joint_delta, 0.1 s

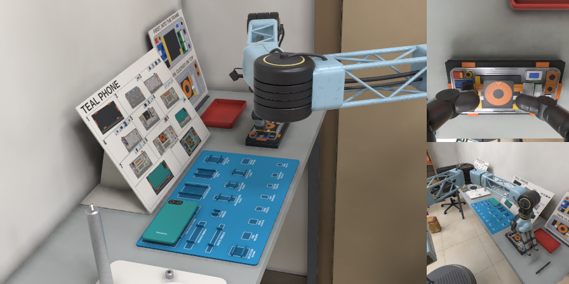R joints -36 87 -89 116 88 87 17, 612 -187 41, -1 0 -100, -11 -99 0, 45, tips 0 -35 158, 30 124 157, 0 33 160, -30 125 157. Torso joints 538. Camera 318 1273 759, 27 -85 -46, -96 -27 -7

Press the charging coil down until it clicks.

R500500500500500500500501t500500500i500501499m500501501r500500500
